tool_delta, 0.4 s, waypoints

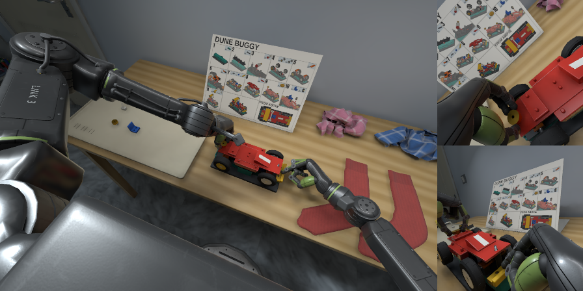R 218 561 293, -80 53 28, 8 -37 93, 0, tips 21 44 80, 18 43 122, 6 43 75, -10 40 66, -22 39 60. L 15 524 382, -1 100 -2, -51 -2 -86, 21, tips 13 -28 124, 24 -66 125, 7 -64 124, -10 -41 56, -22 -41 51. Base. Head 22 55. Camera 625, 0 82 58, 100 0 0

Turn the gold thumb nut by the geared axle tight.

R495496502500499502500t500499499i501494497m500500500r500500500l500500500 L499499499500501395499t502500500i500500500m500500500r500501503l501501503 B500500500 E496499
